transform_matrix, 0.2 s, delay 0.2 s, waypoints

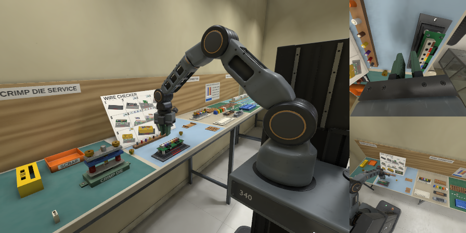R 119 -496 81, 0 1 -100, -46 89 1, 17. Base. Camera 572 111 366, -63 -74 -26, -76 65 -3
matrix: -0.885 -0.465 -0.001 0.119 -0.465 0.885 0.006 -0.496 -0.002 0.006 -1.000 0.081; gripper: 0.017
base: 0.000 0.000 0.000

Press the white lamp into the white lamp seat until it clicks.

matrix: -0.716 -0.698 -0.007 0.110 -0.698 0.716 0.004 -0.535 0.002 0.008 -1.000 0.084
